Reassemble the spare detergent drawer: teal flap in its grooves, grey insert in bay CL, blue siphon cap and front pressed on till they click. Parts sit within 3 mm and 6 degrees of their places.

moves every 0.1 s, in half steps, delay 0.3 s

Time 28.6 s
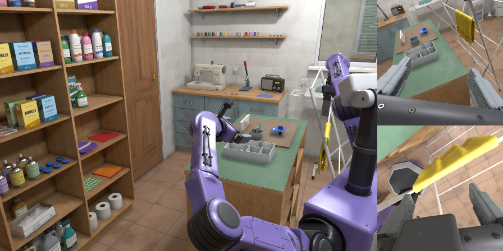C520 R656594564500600500574500567094e632564487 L540585493560533573562540432094e510593373

hold
R500498500 L500498500
R500490500e500490500 L500490500e500490500
R500478500e500478500 L500478500e500478500
R500466500e500464500 L500464500e500464500
R500454500e500454500 L501454499e500454500
R500444500e503448500 L501444499e501446501
R500436500e504444501 L500438500e501442501
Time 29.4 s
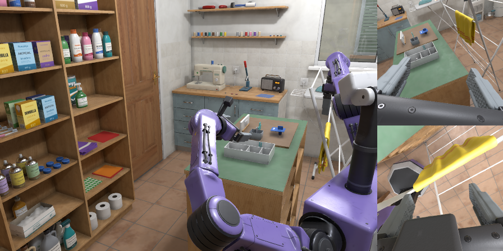C520 R656592564500600500574500567094e632562487 L540583493560533573562540432094e510592373

R500436500e504444501 L500438500e501442501
R500438500e503444500 L500438500e501444501
R500444500e503446500 L500442500e501444501
R500448500e500448500 L500446500e500448500
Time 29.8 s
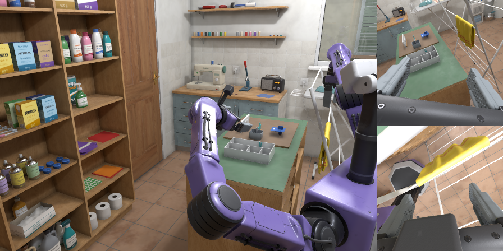C520 R656582564500600500574500567094e633554487 L540574493560533573562540432094e510583373

R501448499e500448500 L500448500e500448500
R501450499e499448499 L500450500e499450499
R500448500e500448500 L500448500e500448500
R500450500e500448500 L500450500e500448500
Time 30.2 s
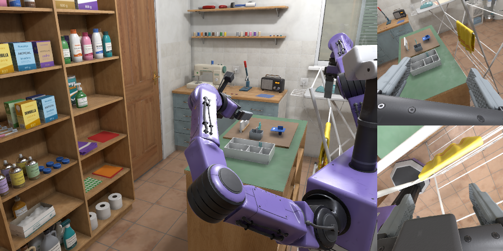C520 R656572564500600500574500567094e633542487 L540563493560533573562540432094e510572373

R500448500e500448500 L500448500e500448500
R500450500e500448500 L500450500e500448500
R500448500e500448500 L500448500e500448500
R500448500e500448500 L501448499e500448500
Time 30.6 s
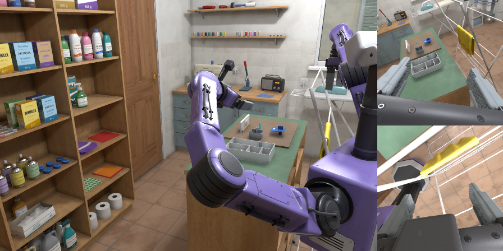C520 R656563564500600500574500567094e633533487 L540554493560533573562540432094e510563373

R500446500e500448500 L501446499e500448500
R500448500e500448500 L500448500e500448500
R500448500e500448500 L500448500e500448500
R500450500e500448500 L500450500e500448500
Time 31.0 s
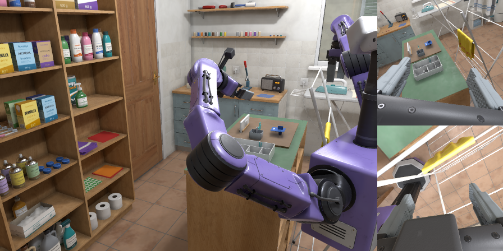C520 R656555564500600500574500567094e633527487 L540546493560533573562540432094e510556373

R500450500e500448500 L500448500e500448500
R501450499e499448499 L500450500e500450500
R501452499e497450500 L500452500e499450499
R500458500e494450500 L500458500e497454497
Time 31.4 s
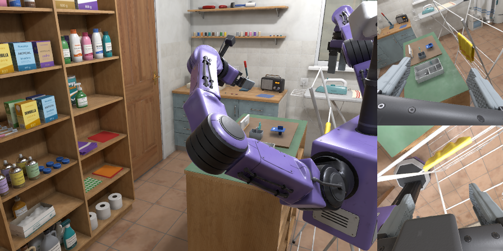C520 R656546564500600500574500567094e633518487 L540537493560533573562540432094e510547373

R500468500e492460500 L500468500e497462497
R500480500e494474500 L500482500
hold
L500498500
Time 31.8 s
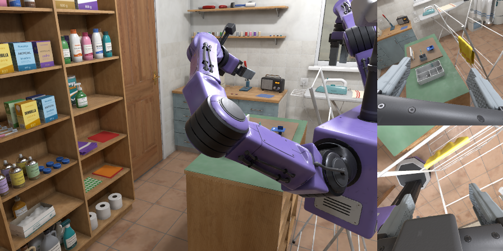C520 R656539564500600500574500567094e633509487 L540529493559533573562540432094e510539373

hold
hold
hold
L506500506499500496500
L518506522496498490500
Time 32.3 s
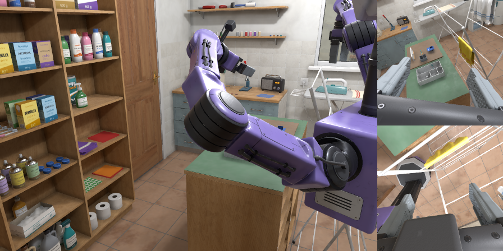C520 R656537564500600500574500567094e632506487 L540528493560533573562540432094e510536373

L533518543490494479500e508474526
L545534567484488469500e516460540
L549554589477478459500e523448553
L545580604470466454500e531442567
L528612612463450453500e540436579
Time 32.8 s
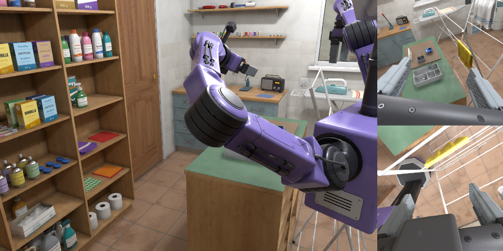C520 R656537563500600500574500567094e632506487 L544530497561531573565533432094e510534375

L498650610454434455500e549434586
L463684594450418462500e559436590
L427710565447406474500e568442593
L391720525445398486500
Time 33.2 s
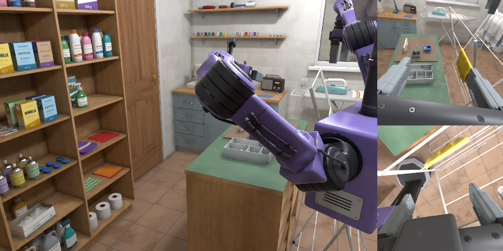C520 R656537564500600500574500567094e632506487 L551547517550531581586497448094e517522389

L366714482445396500500
L353690442449400510500e579464579
L357654415453408518500e577472571
L372616404461420521500e567480558
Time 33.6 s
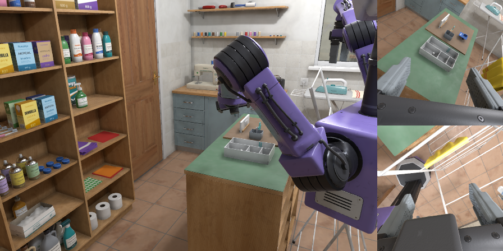C520 R656537564500600500574500567094e632506487 L539578526514550585597477497094e524515401

L400580411469436519500
L431548431479456515500
R500500500 L463524458
L485508481494490506500
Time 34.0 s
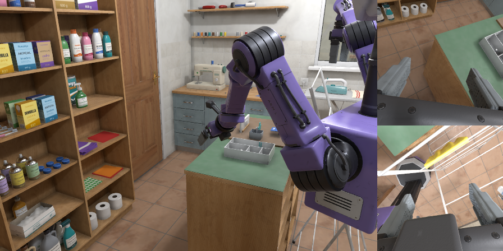C520 R656537564500600500574500567094e632506487 L515604513469569565586491550094e535511413

L494502494
hold
hold
B500500501
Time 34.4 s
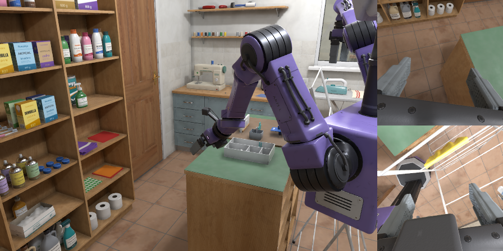C520 R656537564500600500574500567094e632506487 L509609506456571555578500562094e541509417

B502500506
B505500515
B508500526
R493500501 B511500537
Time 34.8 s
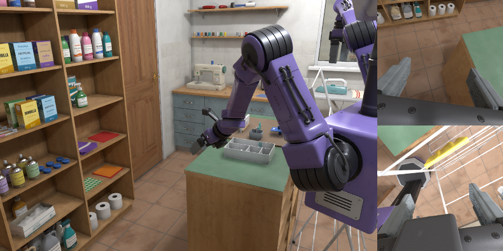C520 R656537564500600500574500567094e632506487 L509609505456571554578500563094e541509417

L494502500 B514501546
B516501555
L497500497 B519501562
R497498500 B521501568
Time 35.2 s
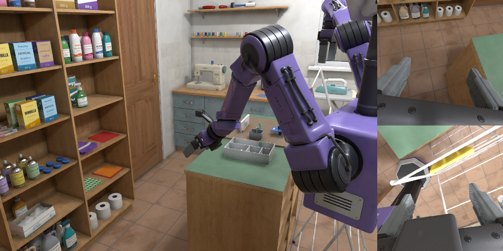C520 R642537568500600500569500573094e626506489 L500608498452571551573501569094e540509414

L500500497 B523502575
R494500500 L499502499501498499500 B524502580
L497502497 B525502583
B526502584
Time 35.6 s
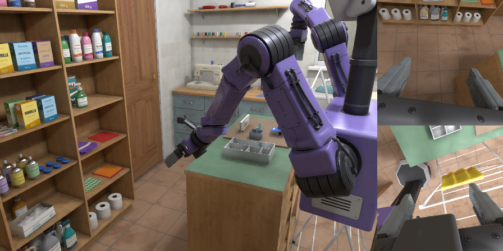C520 R610537574500600500554500584094e609506493 L483608480443571541559501580094e537509404

L500500497500500500500 B526502587
B527502586
B526502585
B525502583
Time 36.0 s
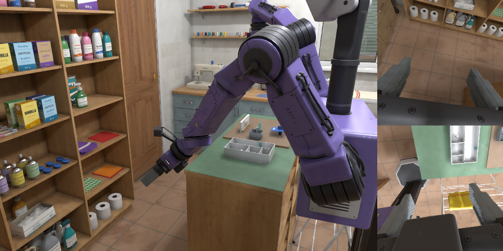C520 R566537573500600500533500594094e586506494 L465609451435571527538500593094e536509391

B524502579
L501498499 B523502573
B521502567
B518502561
